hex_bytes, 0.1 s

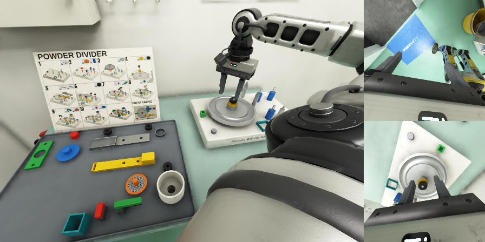R 170 267 449, 0 100 0, -78 0 62, 48. L -428 225 -287, 0 100 0, 68 0 73, 110. Base. Head -47 42. Camera 422, 0 67 74, 100 0 0

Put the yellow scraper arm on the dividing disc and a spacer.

87D83880F8027FD717916800800800800800800000800800800800800
